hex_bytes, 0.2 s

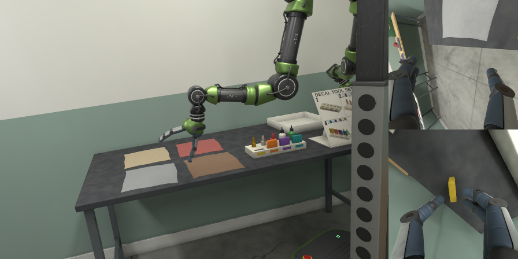R 933 431 1841, 0 100 0, -90 0 43, 35, tips 0 -27 146, 12 25 147, -12 26 147. L -118 360 1132, -71 70 -5, 70 71 6, 126, tips 0 75 145, 12 -74 147, -12 -74 147. Base. Camera 1331, -3 25 97, 99 12 0

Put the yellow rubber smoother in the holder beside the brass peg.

7FE7F982C800800800B99800800800800800800800800800800800800800800800000800800800800800800800800800800800800
